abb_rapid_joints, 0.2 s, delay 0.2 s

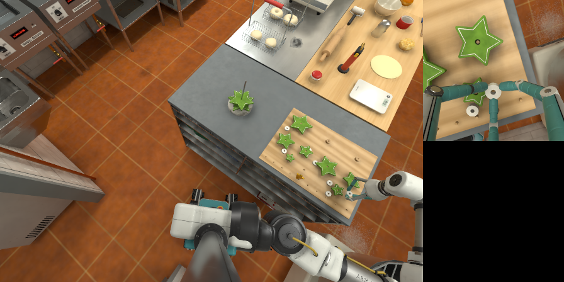R joints 99 117 -102 97 -95 85 -30, 228 -652 62, 0 0 -100, -98 -19 0, 22, tips 0 -17 199, 15 9 199, -15 9 199. Torso joints 406. Base. Camera 37 -6 1025, 36 6 -93, 14 -99 -1
MoveAbsJ [98.8,116.8,-102.2,97.0,-94.7,85.0,-30.0], vmax, fine, tool0;
g_MoveTo 21.5;
Set_thumb [0.0,-17.3,199.0];
Set_index [14.8,8.8,199.0];
Set_middle [-14.6,8.7,199.3];
Set_torso [406.1];
Set_base [0.0,0.0,0.0];

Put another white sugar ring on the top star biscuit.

MoveAbsJ [100.5,107.8,-99.7,104.8,-93.5,90.2,-13.7], vmax, fine, tool0;
g_MoveTo 6.9;
Set_thumb [0.0,-12.0,197.5];
Set_index [7.7,5.0,196.5];
Set_middle [-7.0,4.1,196.7];
Set_torso [408.1];
Set_base [-0.1,0.2,0.0];
